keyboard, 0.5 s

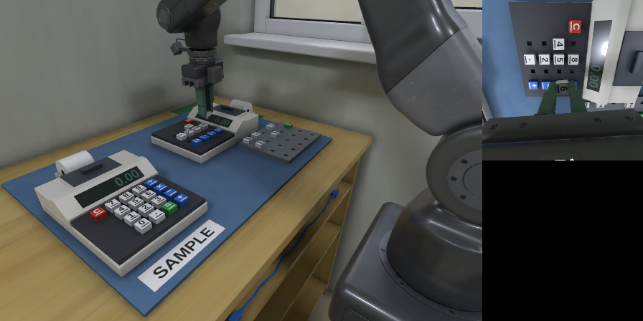R -90 263 717, 1 100 0, 51 0 86, 19. Base. Camera 377, 1 50 86, 100 -1 0

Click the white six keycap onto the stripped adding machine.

> a6 f27 s3 e3 x19
